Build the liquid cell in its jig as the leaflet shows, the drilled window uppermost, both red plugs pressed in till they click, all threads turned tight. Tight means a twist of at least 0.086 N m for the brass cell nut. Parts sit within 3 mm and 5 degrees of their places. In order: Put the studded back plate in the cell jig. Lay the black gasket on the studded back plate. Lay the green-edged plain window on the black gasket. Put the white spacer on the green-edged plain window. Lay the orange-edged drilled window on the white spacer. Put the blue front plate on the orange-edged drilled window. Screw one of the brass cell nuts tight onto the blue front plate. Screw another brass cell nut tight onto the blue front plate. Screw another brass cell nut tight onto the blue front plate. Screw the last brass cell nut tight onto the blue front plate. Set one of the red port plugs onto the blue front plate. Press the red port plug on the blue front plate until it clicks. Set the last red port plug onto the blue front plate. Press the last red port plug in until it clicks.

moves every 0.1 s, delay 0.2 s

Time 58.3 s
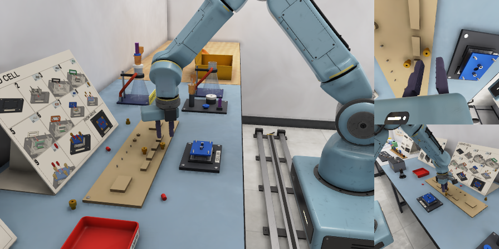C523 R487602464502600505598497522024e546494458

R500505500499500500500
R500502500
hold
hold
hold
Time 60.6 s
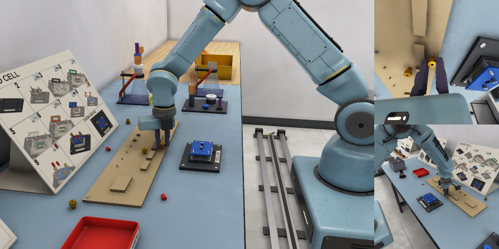C523 R485609464501600499597499524015e542499463

R539474498500507500500
R548478497500508500500
R546486497500508499500
R532498497500505499500
R515508498
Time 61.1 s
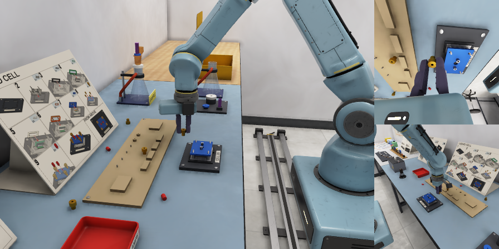C523 R503597463501600499599500513015e556486459

R506509500
R503504500
R501502500
hold
hold
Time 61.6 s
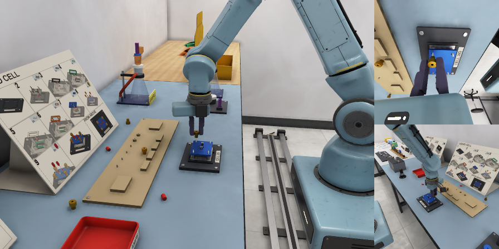C523 R510599463501600499599499510015e561483458

hold
R500502500500492500500
R500504501499483500500
R500505502499469500500
R499504503499456500500
R498503503500450500500
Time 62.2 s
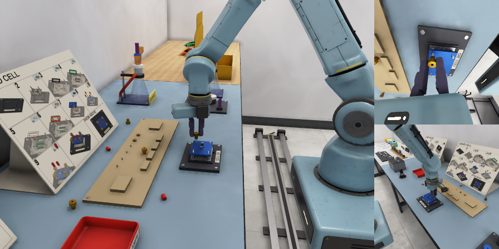C523 R510600463501600499597499522015e560484459

R498502503500454500500
R499502501500479500500
R500503499500508500500
R501502498500533500500
R502501497500549500500
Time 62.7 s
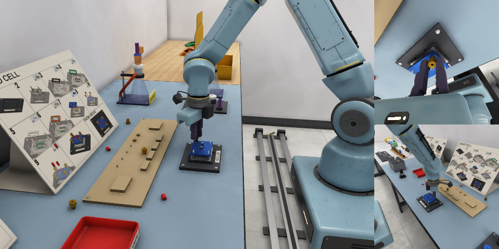C523 R509601464501600499558500581015e561487467

R501501496500557500500
R501501496500558500500
R500501496500557500500
R499501496500557500500
R498501497500557499500
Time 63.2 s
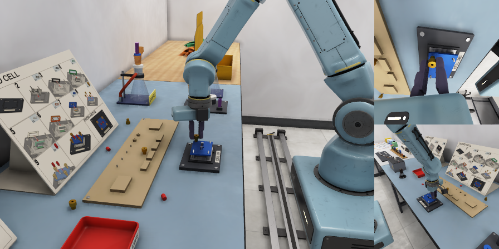C523 R510602462501600498600499509015e559485459

R497501497500558499500
R497501498501557500500
R496501498501558500500
R496501499500559499500
R496501500500558499500
